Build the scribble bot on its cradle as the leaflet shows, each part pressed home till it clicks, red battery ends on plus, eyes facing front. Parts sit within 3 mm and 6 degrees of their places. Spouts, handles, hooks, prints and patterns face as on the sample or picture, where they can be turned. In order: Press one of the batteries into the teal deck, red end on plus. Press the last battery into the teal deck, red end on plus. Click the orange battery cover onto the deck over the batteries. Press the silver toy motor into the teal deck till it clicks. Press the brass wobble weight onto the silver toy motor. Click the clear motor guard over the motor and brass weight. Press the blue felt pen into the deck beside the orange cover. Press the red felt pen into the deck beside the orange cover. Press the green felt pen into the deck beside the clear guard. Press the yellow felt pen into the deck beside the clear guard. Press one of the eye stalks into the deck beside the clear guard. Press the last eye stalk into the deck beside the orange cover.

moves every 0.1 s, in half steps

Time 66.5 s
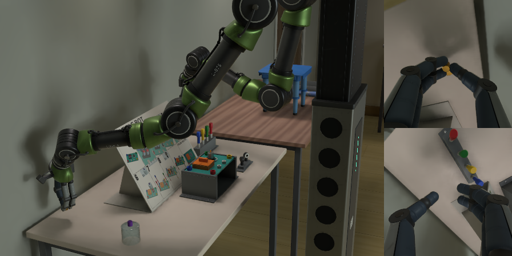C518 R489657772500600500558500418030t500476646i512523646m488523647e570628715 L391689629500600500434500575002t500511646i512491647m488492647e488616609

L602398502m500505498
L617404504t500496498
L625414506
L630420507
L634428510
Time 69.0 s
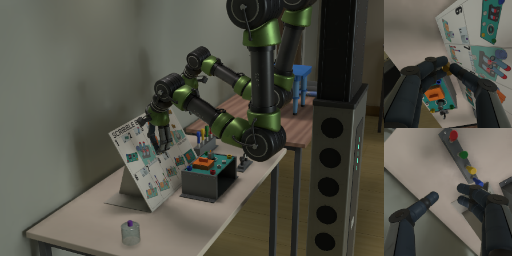C518 R490657772500600500558500418030t500476646i512523646m488523647e570628715 L466657660501600501434500575002t500511645i512491647m488492647e545630602

R505498502 B475473500
B466464500
B460457499
B457454499
B459455499
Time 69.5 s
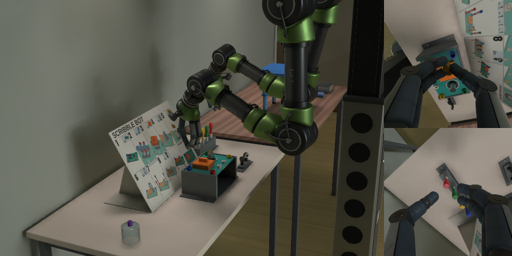C518 R518657783500600500557500418030t500476646i512523646m488523647e594628724 L493656671500600500434500575002t500511645i512491647m488492647e569630611

B463459500
B469466500
B478476500
B488488500
hold
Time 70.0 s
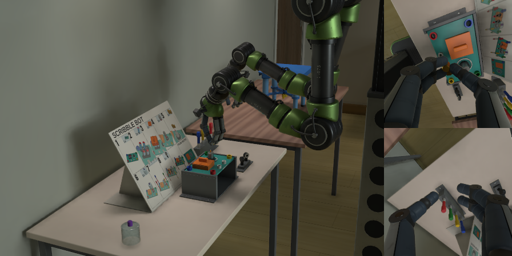C518 R534657790499600500557500418030t500476646i512523646m488523647e613628733 L510656678500600500434500575002t500511645i512491647m488492647e588630619

hold
hold
hold
hold
L508496502
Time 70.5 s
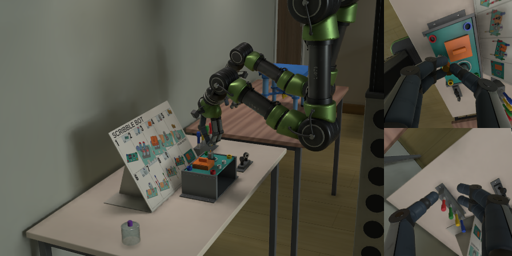C518 R533657790500600500557500418030t500476646i512523646m488523647e613628732 L508657677500600500434500575002t500511645i512491647m488492647e588630619

hold
hold
hold
L500496504500502500500
L502494515500504500500
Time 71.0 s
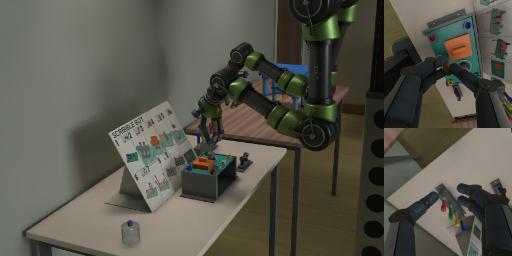C518 R533657790500600500557500418030t500476646i512523646m488523647e613628733 L508657677500600500434500575002t500511645i512491647m488492647e588630619

L503500537505506502500i500504498
L503510558511508503500
L500526573519510494500
L498538579521510484500
L498542570509510483500
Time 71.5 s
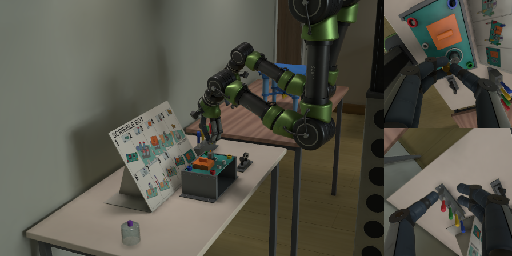C518 R533657790500600500557500418030t500476646i512523646m488523647e613628732 L508661690504600509438496579002t500511645i512492646m488492647e584630621

L499538556493508492500
L501528534481506504500
L504516519478504510500t500497499i500502499
L504508507483502510500
R503498498
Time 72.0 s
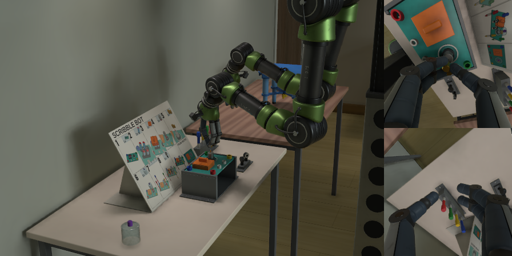C518 R533657790500600500557500418030t500476646i512523646m488523647e613628732 L508665695503600498441503581002t500511645i512491646m488492647e579630625

hold
hold
hold
hold
L502502499
L503508501500502500500
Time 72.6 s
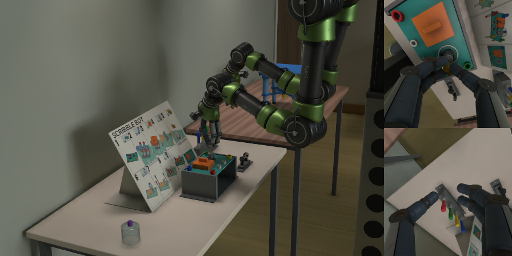C518 R533657790500600500557500418030t500476646i512523646m488523647e613628732 L508666695502600497441504581002t500511646i512491646m488492647e579630626

L503512501502504499500
L501514502
L500514500
L502516499
L502516499
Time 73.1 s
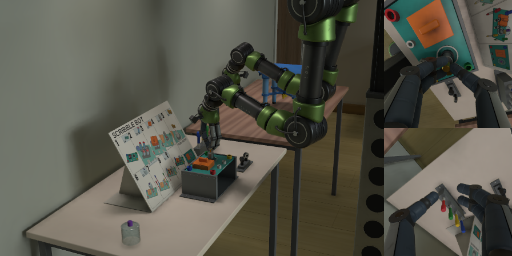C518 R533657790500600500557500418030t500476646i512523646m488523647e613628732 L508669696503600498442503582002t500511646i512491646m488492647e579630625

L502516499
L502512499
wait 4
L501502497m500504499
Lt500499500i500501500m500501500
Lt500501500i500499500m500499500
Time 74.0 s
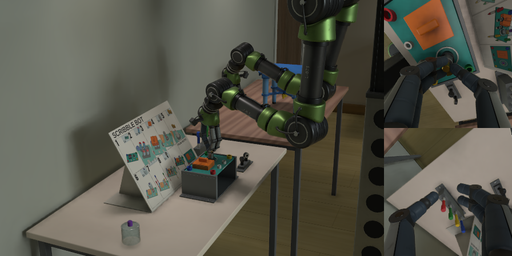C518 R533657790500600500557500418030t500476646i512523646m488523647e613628732 L508670696503600498443503582002t500511646i512491647m488492647e579630625

Lt500502500i500498500m500498500
Lt500504500i500496500m500496500
Lt500505500i500495500m500495500
Lt500507500i500492500m500490500
Lt500504500i500494500m500493500
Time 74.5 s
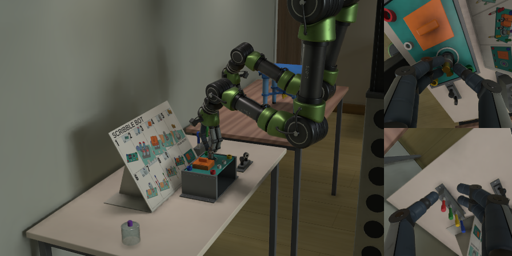C518 R533657790500600500557500418030t500476646i512523646m488523647e613628732 L508671696503600498443503582016t500518646i512485646m488484647e580630625

hold
Lm500499500
hold
L500498500
L500496500
L500488500
L502478499t500499500m500501500
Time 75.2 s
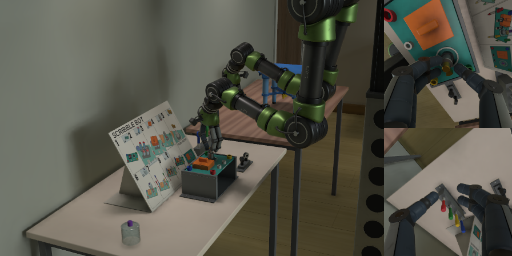C518 R533657790500600500557500418030t500476646i512523646m488523647e613628732 L508670696503600498443503582020t500519646i512482646m488482647e579630625

L506472494502500503500t500496499i500502500m500504499
L509470491505500504500t500498500m500503500
L510478490505500504500t500497499m500503499
Lt500501500i500501500m500501500
Lt500501500
